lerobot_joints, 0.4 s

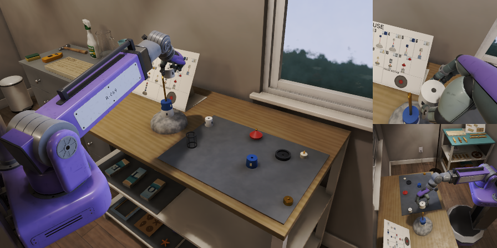R joints -22 100 22 15 -57 21, 606 308 1090, -6 46 -88, 99 13 0, 40, tips 15 18 122, 24 72 123, 6 74 123, -8 29 65, -16 31 56. Torso joints 676. Camera 23 -703 1565, 45 71 -54, 81 -58 -9
{"j1.pos": -22.0, "j2.pos": 99.7, "j3.pos": 22.2, "j4.pos": 14.6, "j5.pos": -56.8, "j6.pos": 20.9, "grip.pos": 43, "thumb_x.pos": 15.0, "thumb_y.pos": 17.8, "thumb_z.pos": 121.7, "index_x.pos": 23.5, "index_y.pos": 72.3, "index_z.pos": 122.8, "middle_x.pos": 6.3, "middle_y.pos": 74.1, "middle_z.pos": 122.6, "ring_x.pos": -7.7, "ring_y.pos": 28.7, "ring_z.pos": 64.8, "little_x.pos": -16.5, "little_y.pos": 30.6, "little_z.pos": 56.5, "t1.pos": 675.9}

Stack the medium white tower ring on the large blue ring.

{"j1.pos": -23.4, "j2.pos": 99.7, "j3.pos": 25.5, "j4.pos": 13.3, "j5.pos": -56.6, "j6.pos": 22.4, "grip.pos": 27, "thumb_x.pos": 16.3, "thumb_y.pos": 31.2, "thumb_z.pos": 118.9, "index_x.pos": 22.7, "index_y.pos": 66.0, "index_z.pos": 122.0, "middle_x.pos": 6.2, "middle_y.pos": 65.6, "middle_z.pos": 120.5, "ring_x.pos": -7.9, "ring_y.pos": 28.8, "ring_z.pos": 63.1, "little_x.pos": -16.5, "little_y.pos": 30.9, "little_z.pos": 57.9, "t1.pos": 675.9}
